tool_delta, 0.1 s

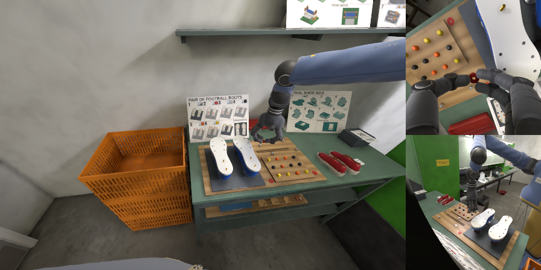R 323 491 541, 0 100 1, -92 0 40, 9, tips 0 -18 159, 15 14 160, -15 14 160. Base. Camera 638, 0 64 77, 100 0 0

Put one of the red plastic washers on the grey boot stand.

R553508493500501477491t500504499i500497499m500497499 B500500500
